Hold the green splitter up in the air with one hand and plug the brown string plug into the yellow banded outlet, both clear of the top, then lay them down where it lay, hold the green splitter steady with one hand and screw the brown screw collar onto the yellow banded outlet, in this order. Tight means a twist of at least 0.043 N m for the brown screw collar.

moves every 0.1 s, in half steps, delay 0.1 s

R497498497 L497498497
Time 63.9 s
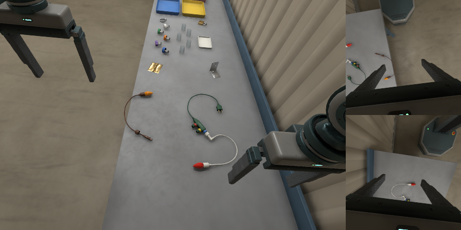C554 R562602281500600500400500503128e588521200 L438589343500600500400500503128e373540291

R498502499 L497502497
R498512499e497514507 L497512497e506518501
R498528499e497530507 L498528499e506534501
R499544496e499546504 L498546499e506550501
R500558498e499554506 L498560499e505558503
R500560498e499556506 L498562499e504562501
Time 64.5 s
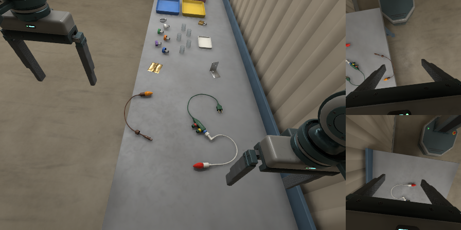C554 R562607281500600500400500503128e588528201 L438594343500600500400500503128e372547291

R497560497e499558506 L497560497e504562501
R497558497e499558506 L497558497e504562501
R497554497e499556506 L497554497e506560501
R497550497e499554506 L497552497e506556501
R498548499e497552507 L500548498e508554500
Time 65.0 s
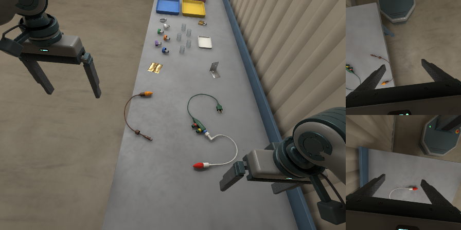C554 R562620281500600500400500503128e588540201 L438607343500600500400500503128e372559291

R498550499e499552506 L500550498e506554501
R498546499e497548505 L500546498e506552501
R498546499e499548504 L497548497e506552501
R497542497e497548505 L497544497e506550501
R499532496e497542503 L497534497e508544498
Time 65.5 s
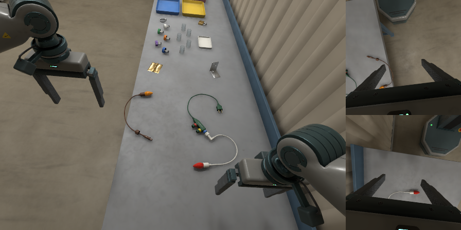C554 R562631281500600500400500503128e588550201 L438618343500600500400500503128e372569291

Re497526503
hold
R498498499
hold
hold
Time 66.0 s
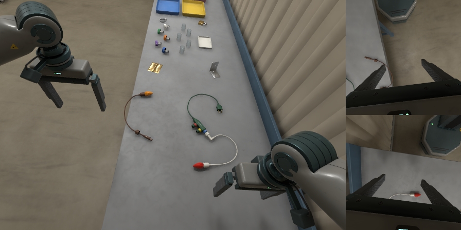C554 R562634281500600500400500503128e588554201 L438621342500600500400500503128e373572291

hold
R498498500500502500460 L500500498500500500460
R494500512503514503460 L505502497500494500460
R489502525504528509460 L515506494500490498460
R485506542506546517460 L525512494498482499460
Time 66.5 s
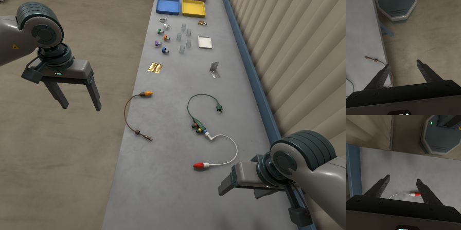C554 R561635282498600501400498510088e588553202 L439621342500600500400500501086e374573291

R481508558509558522460 L536516494498478499460
R481508566510568526473 L543520492498472499472
R479508571512572526500 L551524490497468497500
R479506571511572528500 L553524490497466497500
R478506573513572528500 L557526491497464497500
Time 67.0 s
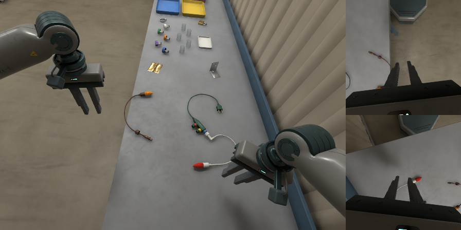C554 R557637296483598512418480553031e587554206 L449626341502600497402501481028e381575291

R480506572513572528500 L557526491497464497500
R482508572512574526500 L559528490495464497500
R482508574510574526500 L559526490495464497500
R482506574511572528500 L557526491495462497500
R482506574508570533500 L557526491497462497500
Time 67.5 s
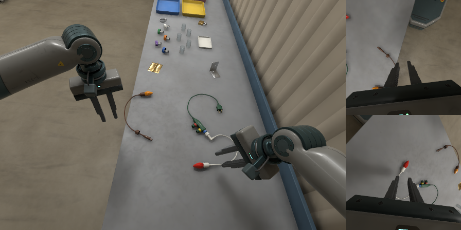C554 R554639312476592530461463584031e586554211 L461632340504600495411502455028e392579290

R482504572503566538500 L557526491497462497500
R479506571498562546500 L559526490497464497500
R479506571497560550500 L559528490497464497500
R479506571496558552500 L559528490497464497500
R479504571496558552500 L557526491497464497500
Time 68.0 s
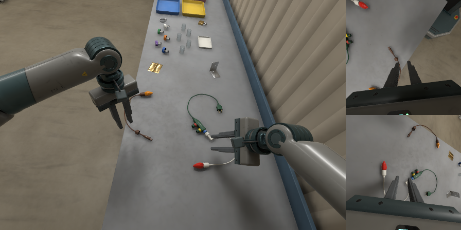C554 R551641326466584541510459591031e585556217 L473638338507600494424501435028e401582289

R479502571496558552500e508550535 L553522492497466497500
R481502570496558552500e511558530 L550520493498468499500
R481502570496558552500e513562528 L544520494498472499500
R483502570496556552500 L541518492498474499500
R484502563497552548500e504550528 L533516492500478498500
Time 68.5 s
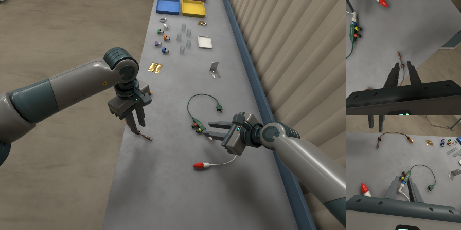C554 R547642343456570556563479575031e587567224 L485643337510599493443500418028e414585286

R486502557496546544500e502544526 L527512494500480498500
R490500545498538535500 L523510493500484498500
R492498535498530527500 L519506495500488498500
R494498520500518516500 L511504495500492498500
hold
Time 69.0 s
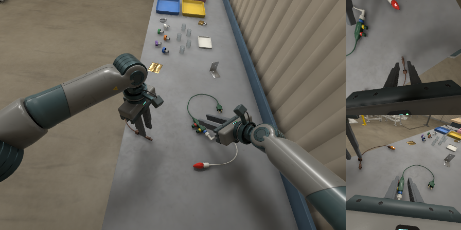C554 R545643353456561566583499556031e586572228 L490645337512599494453500412028e419587284

hold
hold
L497498495
hold
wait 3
R495494495 L494496493
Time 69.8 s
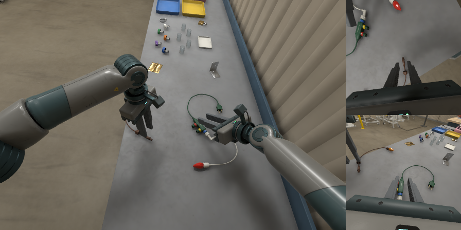C554 R545643353456560567584500555031e587573228 L491646337513599494453500412028e418587284

hold
L494496493
hold
hold
R498500499 L497502497500500500496
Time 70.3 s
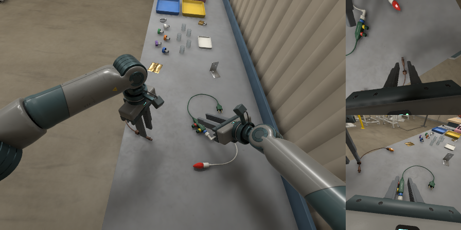C554 R544642353456560567584500555031e587572228 L490645336513599494453500411028e417587284

R496514499 L495516497
R492532502 L494534499
R490546502 L494548501
R492552502 L496554501500498500500
R494544501 L498546499
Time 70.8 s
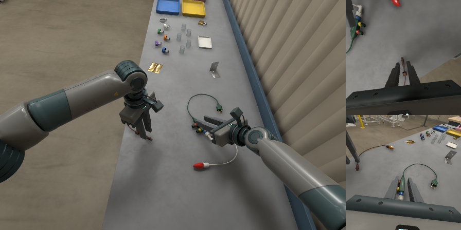C554 R543648354456560567583500555031e586575230 L490651337512599494453500411024e417590285

R498534499500500500500 L497536497
R497520497
L495508497
hold
hold
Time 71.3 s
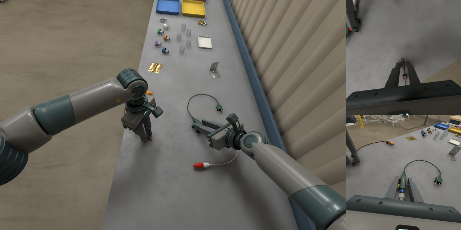C554 R543655354456560566583500555031e587579231 L490657337512599494454500411024e416594286

L497498497
hold
R500496498500500500469 L497498497500500500476
hold
hold
hold
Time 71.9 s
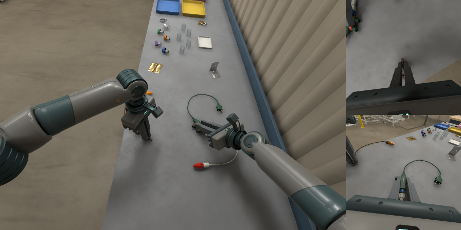C554 R543654354456560566583500555019e587579231 L490658337512599494454500411008e416594286

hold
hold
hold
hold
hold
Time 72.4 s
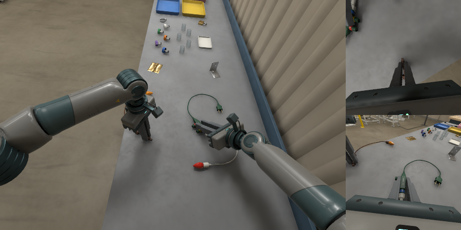C554 R543654354456560566583500555019e587579231 L490658337512599493454500411008e416594286

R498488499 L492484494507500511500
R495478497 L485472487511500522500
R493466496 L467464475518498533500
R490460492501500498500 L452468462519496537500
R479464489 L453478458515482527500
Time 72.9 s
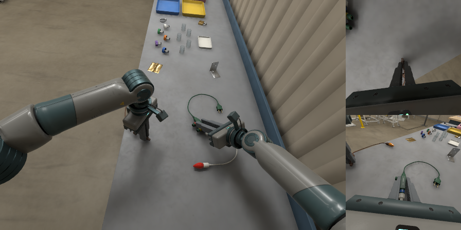C554 R543650354456560567583500555019e587577231 L486653334497600502455501411009e416588285

R468470485503500495500 L468486460508470515500
R461478482505500495500e494476499 L486494466503458503500
R457484481504500493500e490474502 L499498469501454496500
R456488479504498493500e487470505 L506500472500452492500
R454490480504498493500 L506498472500454492500
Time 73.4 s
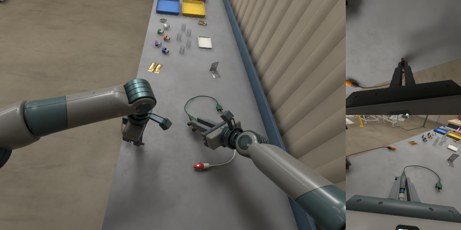C554 R536647351458560568583495555019e585569230 L483652327491600504481503402008e412585286

R454490478504498493500 L506498472500454490500
R454490478504500493500 L506500472500454490500
R456490477503500493500 L507500476500452490500
R456490477503500493500 L507500476500452490500
R456490479504500493500 L508500473500454492500
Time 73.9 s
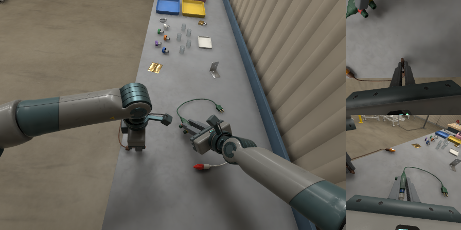C554 R528645347461560570583490555019e580560232 L484652323497600502512503401008e408585288

R456490479504500493500 L508500473500454492500
R456492479504500493500 L506500474500454492500
R456492479504500493500 L509498477502454489500
R458492479 L522494489504460483500
R461492480503500495500 L536490504509466475500
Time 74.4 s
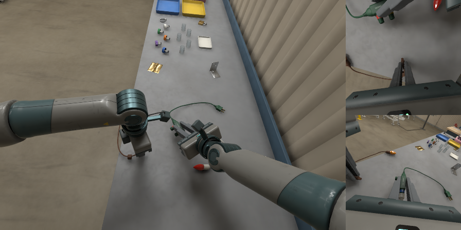C554 R518644343464560572582484555019e569546236 L487653318504600503547501412008e403585289

R465492481503500495500 L555484524516478470500
R470494484503500495500 L566480536520488464500
R473494488503500495500 L564478538521496466500
R479494490 L553482533518500471500
R486496491501500498500 L534486521
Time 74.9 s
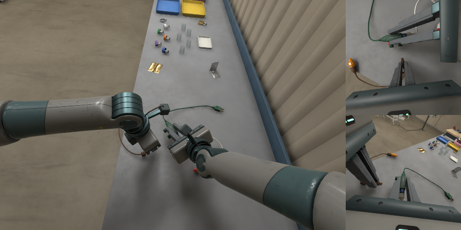C554 R512643340466559573582480554019e561540239 L499649324524596516556500417008e401585290

L515492511506500490500
hold
hold
R498496499 L498498499
hold
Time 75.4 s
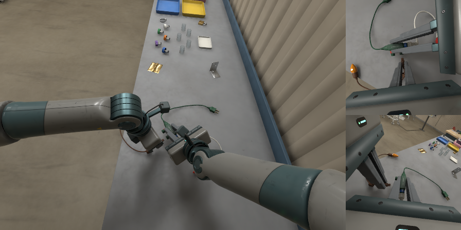C554 R511643339466559573582480554019e560539240 L502649326528594518556499417008e400586290

hold
hold
L500498498
hold
hold
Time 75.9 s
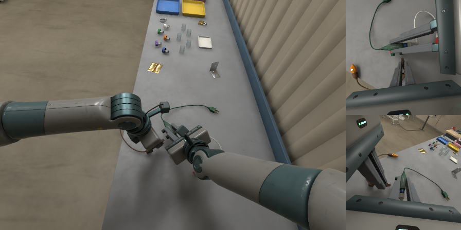C554 R511643340466559573582480554019e560539240 L502649326528594518556499417008e401586290

hold
L498498499502500500500
hold
hold
hold
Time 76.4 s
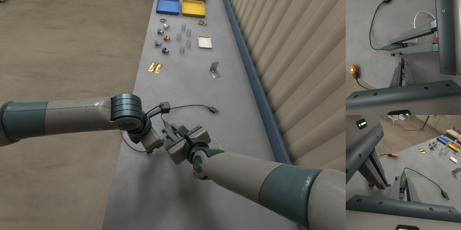C554 R511643340466559573582480554019e560539240 L502649326528594519556500417008e400586290

R493494496506500492500
R490490492513500485500e461478519
R488488491515500478500e457476520
R488486491515500478500e473486515
R492490492510500483500e488496509
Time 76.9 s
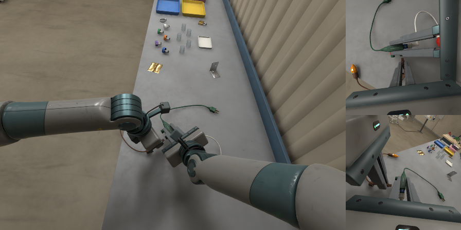C554 R510642339472557577579468552019e554535242 L502649326528594519556500417008e400586290

R497494495e497504505
Re501506504
hold
L498496499
hold
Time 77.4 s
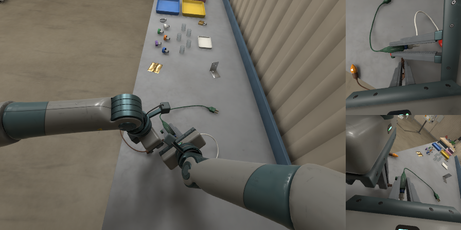C554 R510641338474556579578464551019e554534242 L502649326528594519556500417008e401586290

hold
hold
L500496498497500503500
L500494498495500503500
L502494500
L505492503499498502500
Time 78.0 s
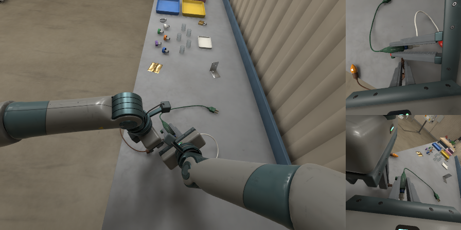C554 R510641338474556579578464551019e554534242 L502649326527595517556499417008e402586289

L507492504
L509492504
L509492504
L510492506
L510490508
